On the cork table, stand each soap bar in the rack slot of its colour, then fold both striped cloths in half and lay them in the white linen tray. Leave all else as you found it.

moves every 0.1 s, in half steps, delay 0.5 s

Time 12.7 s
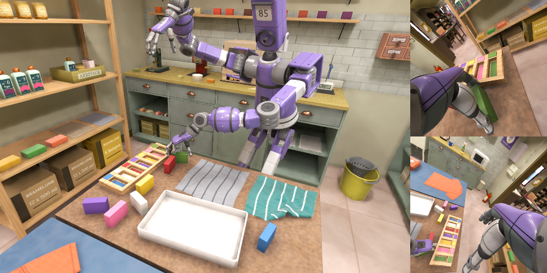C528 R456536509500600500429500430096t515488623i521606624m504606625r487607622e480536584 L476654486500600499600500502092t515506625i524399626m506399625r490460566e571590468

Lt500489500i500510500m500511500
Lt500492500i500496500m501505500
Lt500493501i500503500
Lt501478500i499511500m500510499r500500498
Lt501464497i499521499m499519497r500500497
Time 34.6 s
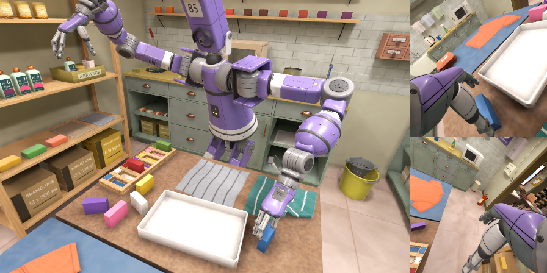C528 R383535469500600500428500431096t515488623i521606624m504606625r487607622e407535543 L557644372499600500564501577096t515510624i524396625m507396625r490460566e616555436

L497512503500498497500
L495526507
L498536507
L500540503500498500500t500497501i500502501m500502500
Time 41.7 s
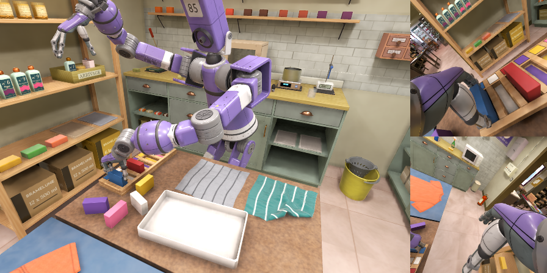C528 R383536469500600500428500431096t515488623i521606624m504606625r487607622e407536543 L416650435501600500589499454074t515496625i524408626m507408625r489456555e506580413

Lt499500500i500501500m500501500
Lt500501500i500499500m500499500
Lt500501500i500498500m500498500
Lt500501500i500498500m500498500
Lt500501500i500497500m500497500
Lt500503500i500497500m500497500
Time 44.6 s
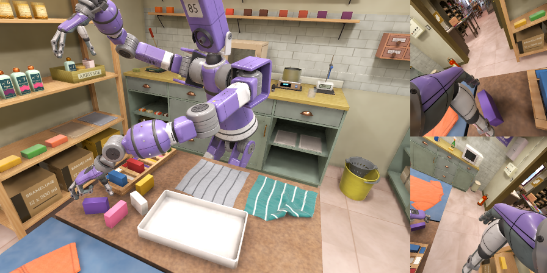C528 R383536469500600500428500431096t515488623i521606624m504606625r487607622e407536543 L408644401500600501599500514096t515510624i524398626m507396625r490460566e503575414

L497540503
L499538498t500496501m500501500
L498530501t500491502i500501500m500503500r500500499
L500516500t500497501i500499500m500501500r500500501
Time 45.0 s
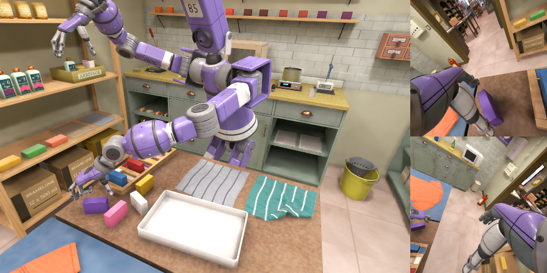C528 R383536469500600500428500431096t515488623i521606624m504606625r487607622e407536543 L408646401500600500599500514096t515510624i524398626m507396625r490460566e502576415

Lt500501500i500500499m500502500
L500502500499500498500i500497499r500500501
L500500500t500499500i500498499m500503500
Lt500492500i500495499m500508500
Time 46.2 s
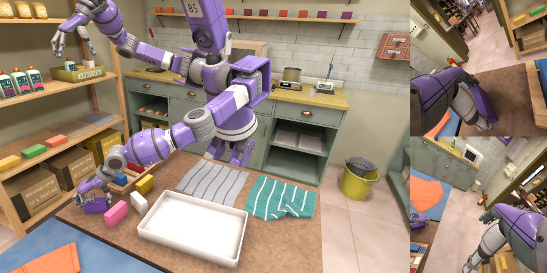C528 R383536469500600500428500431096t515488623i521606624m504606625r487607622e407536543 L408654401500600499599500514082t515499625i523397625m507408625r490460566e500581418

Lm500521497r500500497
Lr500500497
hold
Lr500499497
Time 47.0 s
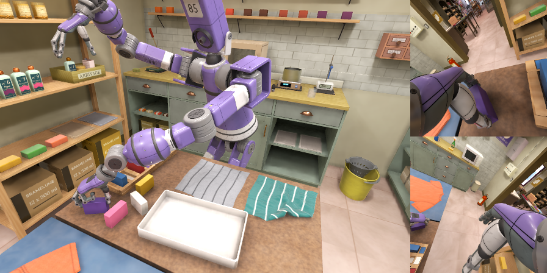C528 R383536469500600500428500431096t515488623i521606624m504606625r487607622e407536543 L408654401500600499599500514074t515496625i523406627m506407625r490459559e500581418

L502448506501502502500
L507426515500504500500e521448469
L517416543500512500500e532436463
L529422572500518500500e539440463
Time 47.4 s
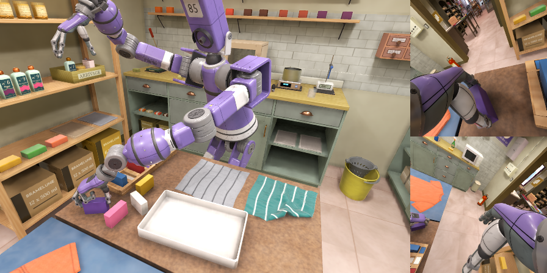C528 R383536469500600500428500431096t515488623i521606624m504606625r487607622e407536543 L408654401500600499599500514074t515496625i523406627m507407625r490459557e500581418

L538448593502524499500e537458469
L540472602502526499500e527474480
L542488608502528499500e523484487
L542496608502528499500e514492491
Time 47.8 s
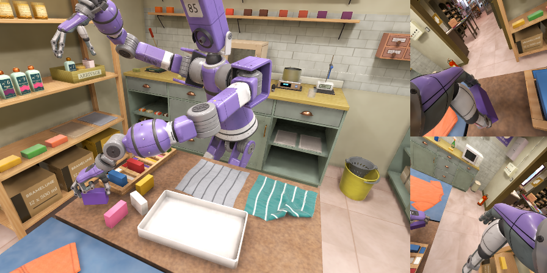C528 R383536469500600500428500431096t515488623i521606624m504606625r487607622e407535543 L409639405499600499600501509074t515496625i523406627m507407625r489458556e505571412

L542500608502528499500e507496496
L541502606502528499500e500498500
L540500605500528500500e494498502
L543504605500528500500e489504506
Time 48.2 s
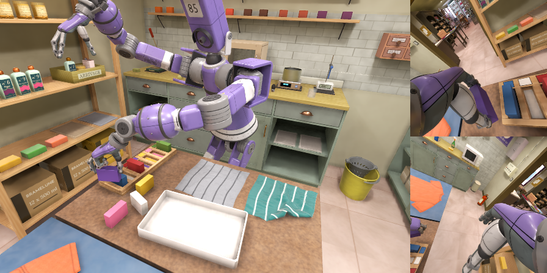C528 R383536469500600500428500431096t515488623i521606624m504606625r487607622e407536543 L417632423499600499600501494074t515496625i523406627m507408625r489458556e511565407

L541504603500528500500e485506510
L535508593502526499500e480510511
L526516566502518499500e482514510
L514514535502510499500
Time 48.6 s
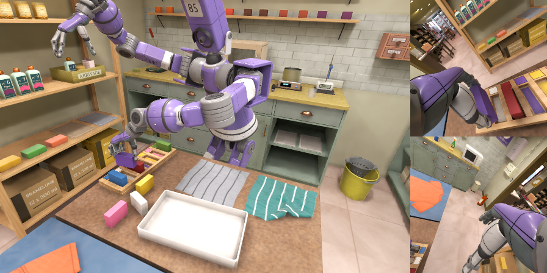C528 R383536469500600500428500431096t515488623i521606624m504606625r487607622e407535543 L425632446500600499596500473074t515496625i523406627m507408625r489458556e513563406

L507508515
hold
hold
hold
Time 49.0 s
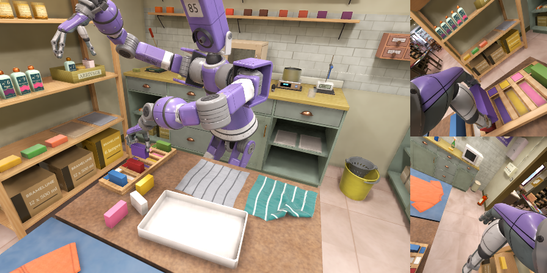C528 R383536469500600500428500431096t515488623i521606624m504606625r487607622e407536543 L434633467500600499589500455074t515496625i523406627m507408625r489458556e510565408

L499512498
L497524497
L496536498
L496542498
L499540498
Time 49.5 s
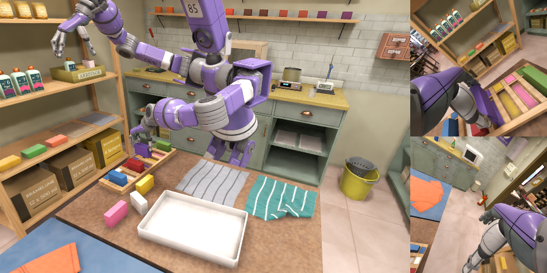C528 R383536469500600500428500431096t515488623i521606624m504606625r487607622e407536543 L435635470500600500588500453074t515496625i523406627m507408625r489458556e508566409

L500534500
L500528500
L500522500
L500514500
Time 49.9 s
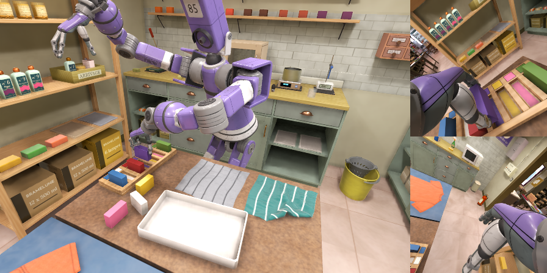C528 R383536469500600500428500431096t515488623i521606624m504606625r487607622e407536543 L434641470500600500588500453074t515496625i523406627m507408625r489458556e508571410

L500510500
L500506500
hold
hold
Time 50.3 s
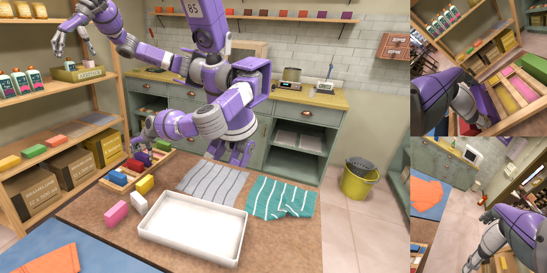C528 R383536469500600500428500431096t515488623i521606624m504606625r487607622e407536543 L434648470500600500588500453074t515496625i523406627m507408625r489458556e508575410

hold
hold
Ri501500500r500492501 Lt500462494i499512501r500499499
Ri502500500m501500500r500462496
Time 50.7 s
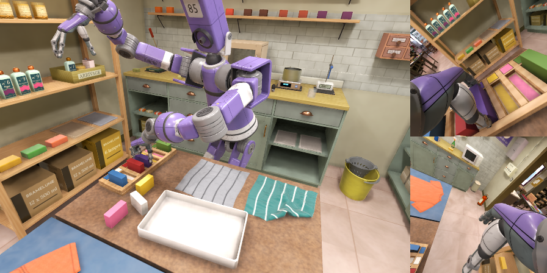C528 R383536469500600500428500431096t515488623i521606624m504606625r487607622e407536543 L434650470500600500588500453074t515496625i523406627m507408625r489458556e508577411

Rm502500500r502437471
Ri502500500m502500500r502445450
Rr503471453
Rr501494471
Rr500500490
Rr500501495
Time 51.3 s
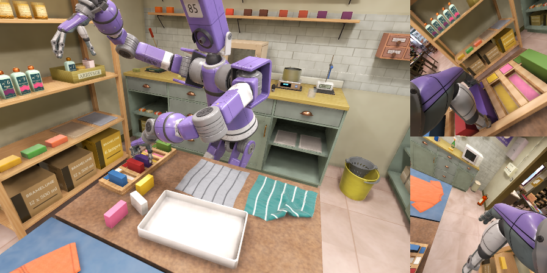C528 R383536469500600500428500431096t515488623i523605624m505606625r487568617e407536543 L434650470500600500588500453074t514496625i523406627m507407625r489457555e508577411

Lt501481500i500506501m500511500
L500500500t501500500i500501500m500501500
Lt500501500i500499500m500499500
Lt500501500i500498500m500498500
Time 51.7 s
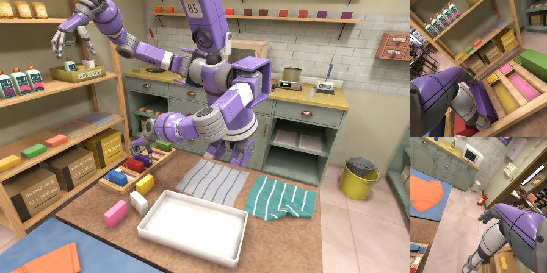C528 R383536469500600500428500431096t515488623i524605624m506606625r490540568e407536543 L434650470500600500588500453074t514496625i523406627m507407625r489457555e508577411

Lt499501500m500498500
Li500498500m500497500
Lt500501500i500498500m500498500
hold
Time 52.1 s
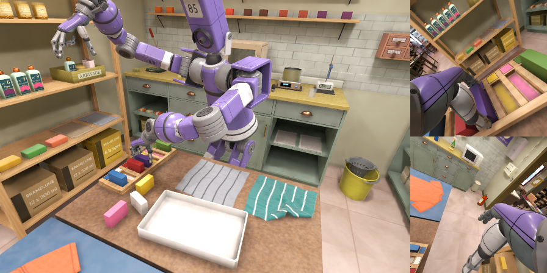C528 R383536469500600500428500431096t515488623i524605624m506606625r490541566e407536543 L434650470500600500588500453078t515499625i523406627m507407625r489457555e508577411

L500494500t500505500i500497499m500496500r500501502
L502484499i500495499r500501505
L502464496500498500500t501505500e502470493
L504438492500496500500r500501505
L512422474500488500500i501500500r501501505
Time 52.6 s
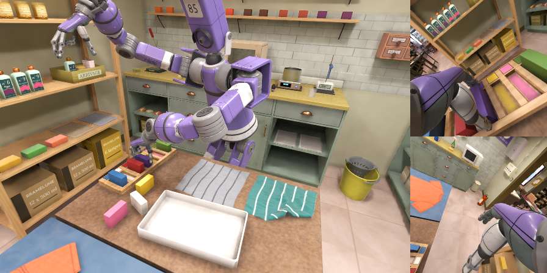C528 R383536469500600500428500431096t515488623i524605624m506606625r490541566e407536543 L434650470500600500588500453083t514501625i523402627m507403625r489457555e508577411

L528422446500474500500i500502501r501501505
L540436420500462500500i500503501r500501504
L547464406500456500500i500502500r500501502e583478465
L551484401500452500500
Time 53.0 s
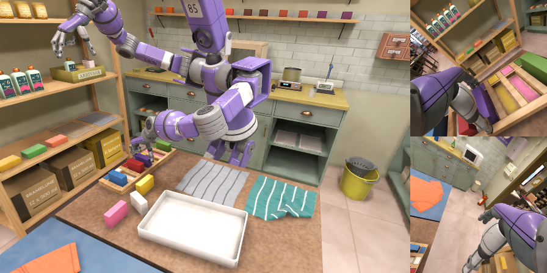C528 R383536469500600500428500431096t515488623i524605624m506606625r490541566e407536543 L434646469500600500588500453092t514506625i523398625m507400625r489458559e508574410

L549494400500452500500
L549500402499454498500
L551502398499452498500e576498489
L549502402500454500500e572496493
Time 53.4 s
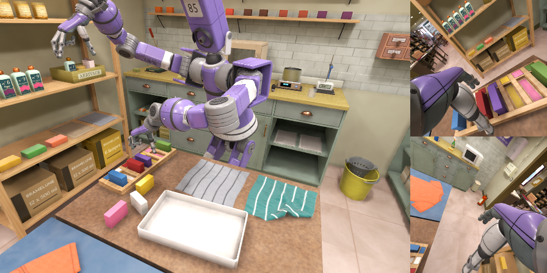C528 R383536469500600500428500431096t515488623i524605624m506606625r490541566e407536543 L440631459499600500595500469093t515507625i524398626m507400625r490459565e519565404

L551500398500452500500e573496497
L551500398502452499500
L549500400499454498500
L549504402499454498500
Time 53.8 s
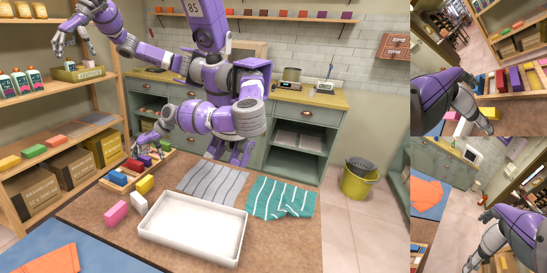C528 R383536469500600500428500431096t515488623i524605624m506606625r490541566e407536543 L452629435500600500600500509092t515507625i524399625m507400625r490460566e542564398

L544506409500456500500
L537512425500464500500e529498504
L524514454500478500500
L512512477499488498500
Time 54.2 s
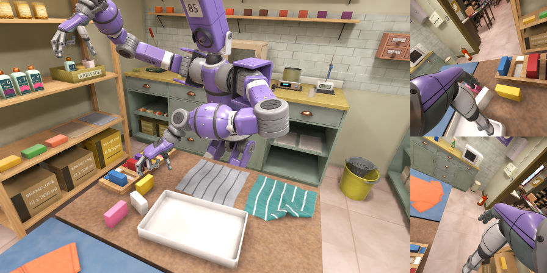C528 R383535469500600500428500431096t515488623i524605624m506606625r490541566e407535543 L461628416499600500592501539092t515507625i524399625m507400625r490460566e553564398

L504506492
hold
L500500500
hold
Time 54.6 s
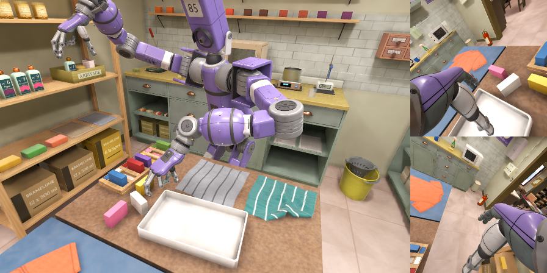C528 R383536469500600500428500431096t515488623i524605624m506606625r490541566e407536543 L471630397500600500575500566092t515507625i524399625m507400625r490460566e563564399

hold
R503502495499500498500
R510506490495500494500
R517512480493498488500
R525516474490498482500e499506498
R534518466487498477500e498506501
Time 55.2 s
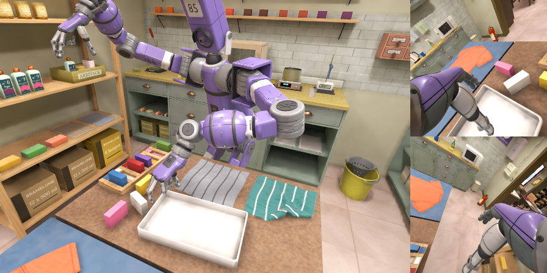C528 R383536469500600500428500431096t515488623i524605624m506606625r490541566e407536543 L473632393500600500572500570092t515507625i524399625m507400625r490460566e563565399

R542518463484500472500e498506501
R552520457482500463500e497510497
R561522452481500456500e495516494
R569520451482502450500e495514497
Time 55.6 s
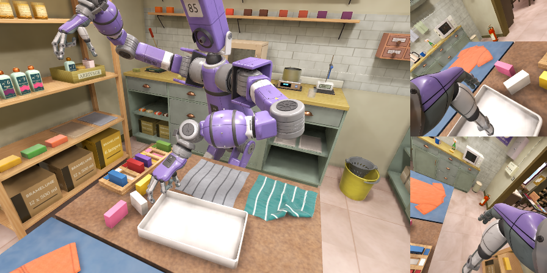C528 R386537466506600496429502430096t515488623i524605624m506606625r490541566e407537542 L473632394500600500572500570092t515507625i524399625m507400625r490460566e563565399

R577514452483504442500e496516495
R581508454484508433500e495520494
R585502456487510425500e495522494
R585494458494512414500e496526498
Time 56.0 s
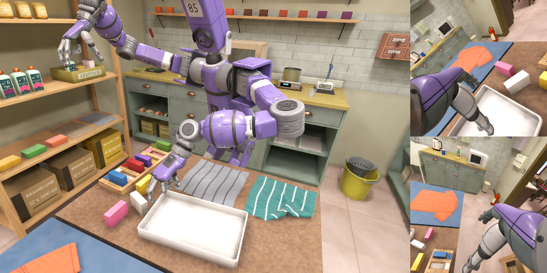C528 R395541458525596486430509429096t515488623i524605624m506606625r490541566e406538542 L473631394500600500572500570092t515507625i524399625m507400625r490460566e563565399

R580482462499516405500e496526498
R572474464505518400500e496528498
R560468466513520390500e496526495
R544464466522520383500e497526500
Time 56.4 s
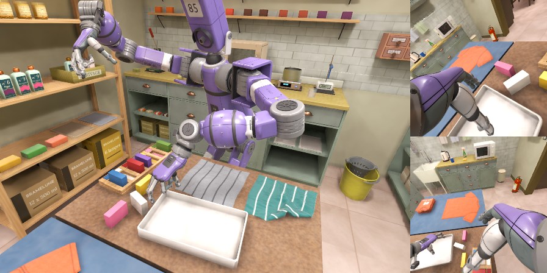C528 R415543446566570473437532430096t515488623i524605624m506606625r490541566e405543540 L473632394500600500572500570092t515507625i524399625m507400625r490460566e563565399

R524464467530520379500e497530500
R503472463539520372500e497534500
R484480459547518368500e497532497
R469496453552516366500e499532496
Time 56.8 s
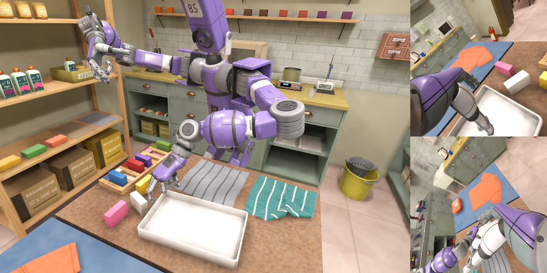C528 R433537437592512463466569437096t515488623i524605624m506606625r490541566e404548539 L473632394500600500572500570092t515507625i524399625m507400625r490460566e563565399

R457514445562516355500e499532493
R452534439567516351500e501528489
R455558436568518356500
R469568440565518368500
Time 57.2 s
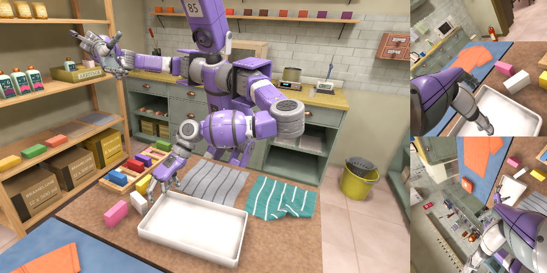C528 R436527429564447444533585458096t515488623i524605624m506606625r490541566e404554538 L473632394500600500572500570092t515507625i524399625m507400625r490460566e563565399

R484576449561520379500
R498572460555522394500
R511568473550524410500e505504472
R520568481549526418500
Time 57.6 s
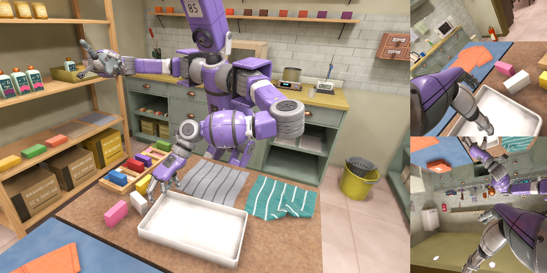C528 R425530417500446416591535477096t515488623i524605624m506606625r490541566e404559537 L473632394500600500572500570092t515507625i524399625m507400625r490460566e563565399

R526566491547528425500
R531566500544530430500e507498468
R535564510543532436500e507496471
R537560519541534443500e507496474
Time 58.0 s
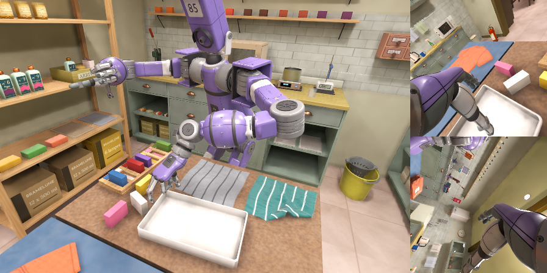C528 R420550405462515409581458459096t515488623i524605624m506606625r490541566e405562530 L473632394500600500572500570092t515507625i524399625m507400625r490460566e563565399

R537556526539534447500e508496472
R535552530536534455500e508498475
R535548536533534462500e508498478
R533544540534534466500
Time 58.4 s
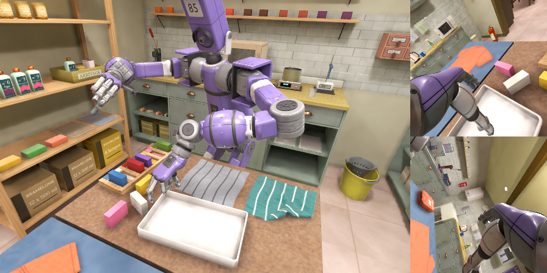C528 R426566404466563430541443429096t515488623i524605624m506606625r490541566e407562523 L473632394500600500572500570092t515507625i524399625m507400625r490460566e563565399

R528536540530530473500
R525530539526528478500
R522528539524528482500
R519522536523526487500
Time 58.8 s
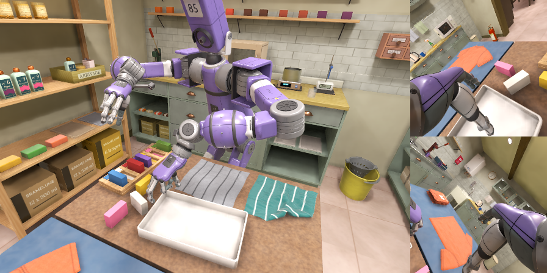C528 R434579412481589459501458409096t515488623i524605624m506606625r490541566e408562518 L473632394500600500572500570092t515507625i524399625m507400625r490460566e563565399

R517516533520522489500
R513512528515518493500
R509510524512514495500
R507508518510512497500
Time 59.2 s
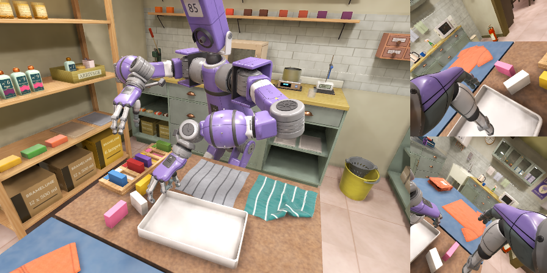C528 R441587421493598482473481406096t515488623i524605624m506606625r490541566e410562514 L473632394500600500572500570092t515507625i524399625m507400625r490460566e563565399

R506504513509508498500
R504502507504504499500
hold
hold
